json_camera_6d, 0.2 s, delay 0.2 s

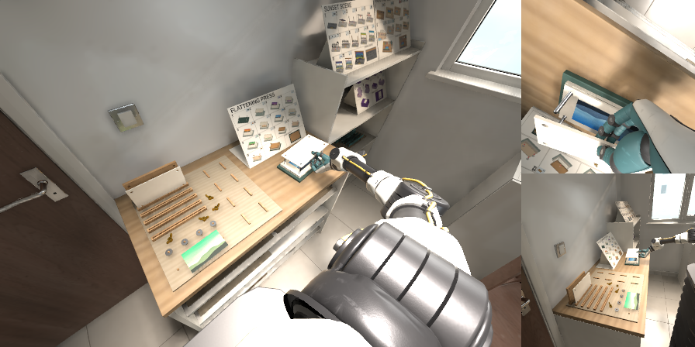R 245 -86 933, -53 -60 60, -3 72 70, 0, tips 16 39 124, 27 50 124, 7 53 125, -10 43 56, -22 42 51. Base. Head -40 46. Camera 707, 0 -69 -72
{"arm": {"position": [0.245, -0.086, 0.933], "rotation": [0.847, -0.353, 0.397, -0.028, 0.717, 0.697], "gripper": 0.000, "thumb": [0.016, 0.039, 0.124], "index": [0.027, 0.050, 0.124], "middle": [0.007, 0.053, 0.125], "ring": [-0.010, 0.043, 0.056], "little": [-0.022, 0.042, 0.051]}, "base": [0.000, 0.000, 0.000], "head": [-0.698, 0.804]}

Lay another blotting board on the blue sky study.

{"arm": {"position": [0.246, -0.084, 0.935], "rotation": [0.846, -0.351, 0.401, -0.037, 0.711, 0.702], "gripper": 0.000, "thumb": [0.021, 0.067, 0.110], "index": [0.020, 0.037, 0.118], "middle": [0.005, 0.039, 0.117], "ring": [-0.011, 0.042, 0.057], "little": [-0.022, 0.042, 0.051]}, "base": [0.000, 0.000, 0.000], "head": [-0.698, 0.804]}
